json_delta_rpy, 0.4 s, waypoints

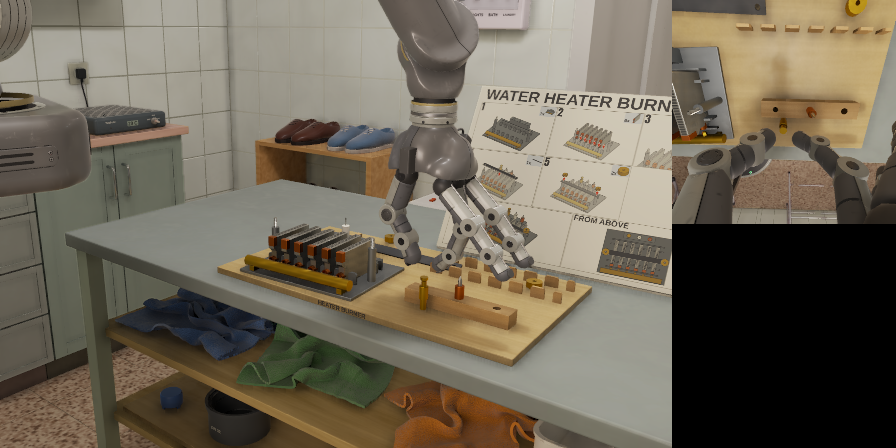R 555 -205 94, 0 0 -100, 27 -96 0, 20, tips 0 -23 176, 30 124 157, 0 20 178, -30 125 156. Base. Camera -45 -833 389, 56 78 -28, 81 -58 1

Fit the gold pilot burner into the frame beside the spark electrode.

{"arm": {"position": {"x": -0.5, "y": 0.3, "z": -37.8}, "rotation": {"roll": 0.2, "pitch": -0.1, "yaw": 0.0}, "grip": 0.10, "thumb": {"thumb_x": 0.0, "thumb_y": 4.0, "thumb_z": 0.0}, "index": {"index_x": 0.0, "index_y": 0.1, "index_z": -0.1}, "middle": {"middle_x": 0.0, "middle_y": -4.0, "middle_z": 0.0}, "ring": {"ring_x": 0.0, "ring_y": 0.1, "ring_z": -0.1}}}
